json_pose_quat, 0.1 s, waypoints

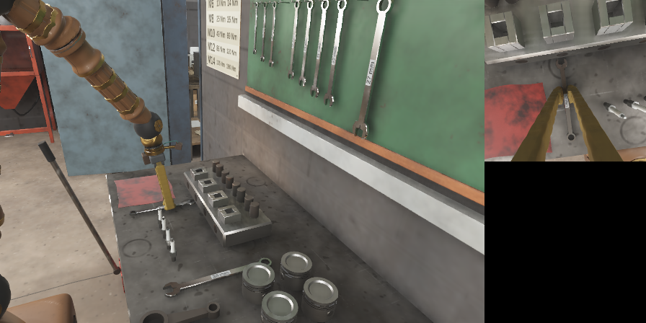R 554 314 27, 16 -1 -99, -2 -100 0, 12. Camera 345 -759 689, 39 82 -41, 91 -42 4
{"arm": {"position": [0.554, 0.314, 0.027], "rotation": [0.002, 0.997, -0.012, 0.080], "gripper": 0.012}}

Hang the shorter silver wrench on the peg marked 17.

{"arm": {"position": [0.552, 0.315, 0.040], "rotation": [0.000, 0.997, -0.017, 0.073], "gripper": 0.000}}
